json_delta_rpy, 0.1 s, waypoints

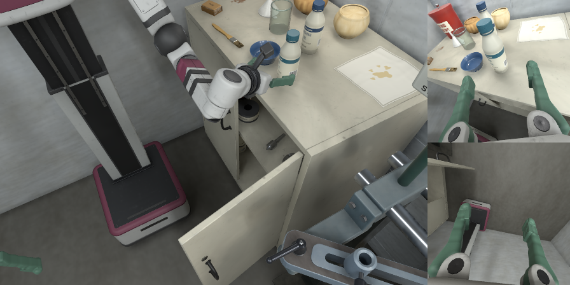R 562 -211 981, 0 0 -100, 0 -100 0, 100. L 351 496 995, -37 82 -44, 91 41 -1, 100. Camera 857 122 1541, -55 20 -81, 44 89 -8

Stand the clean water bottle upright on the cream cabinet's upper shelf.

{"right": {"position": {"x": -0.1, "y": -0.5, "z": 0.0}}, "left": {"position": {"x": -8.2, "y": 12.3, "z": -5.2}, "rotation": {"roll": 0.0, "pitch": -0.7, "yaw": -0.1}, "grip": 0.92}}
